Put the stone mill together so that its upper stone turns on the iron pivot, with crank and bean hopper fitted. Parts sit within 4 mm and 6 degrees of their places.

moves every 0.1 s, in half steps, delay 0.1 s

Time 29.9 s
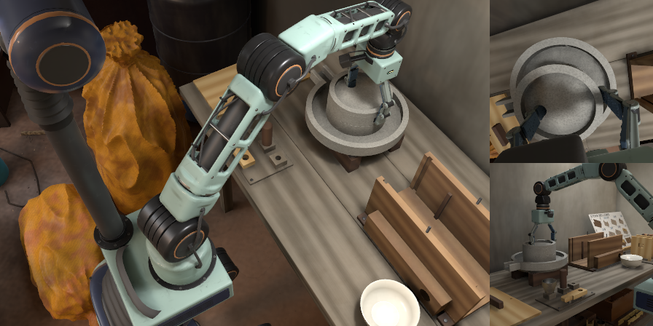C554 R567729469499600502547503412117e504643411

R498468501
R498460501
R498462501
R500462500
R501470497
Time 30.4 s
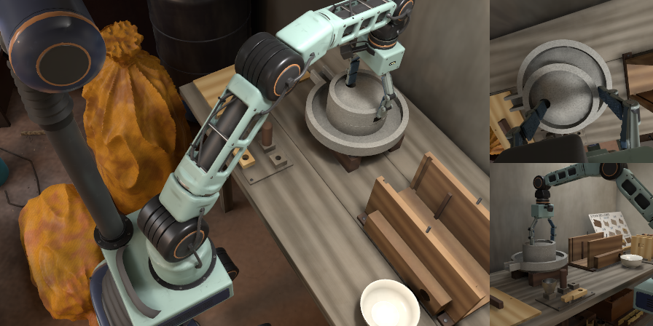C554 R567720469498600502547503412118e503642410

R502484499
hold
hold
hold
R475496495500484500460
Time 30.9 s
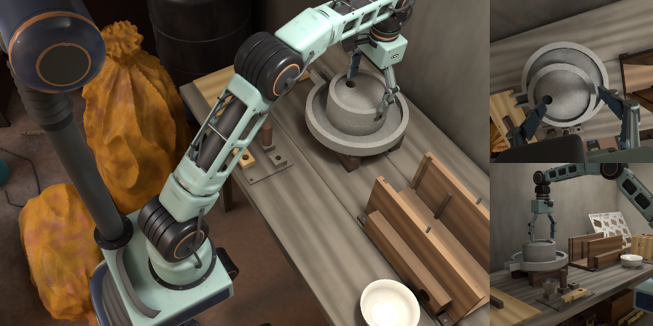C554 R567717469498600502547503412118e503642410

R446492490500470500460
R428494486499464498460
R424500487499462498460
R424504487498462501460
R422504486498462501470
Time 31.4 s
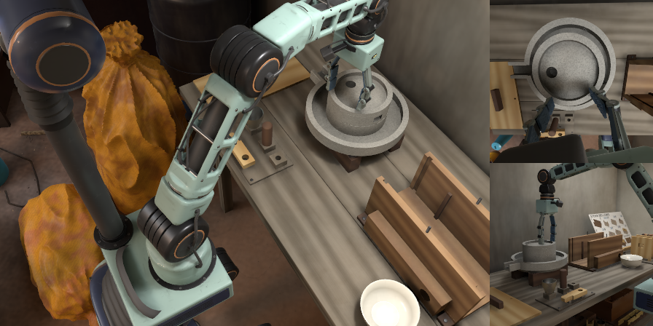C554 R549717466499600502573502432070e491631402

R420504486500462500500
R418504487501462502500
R420506486499462503500
R424504485498462501500
R422504486500462500500
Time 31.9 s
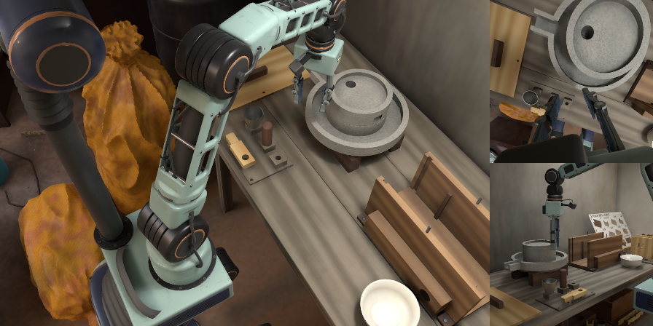C554 R527719462499600501593501463054e479624394

R422504486500462500500
R422504486498462501500
R422504487498462501500
R422506486500462500500
R422506486500464500500
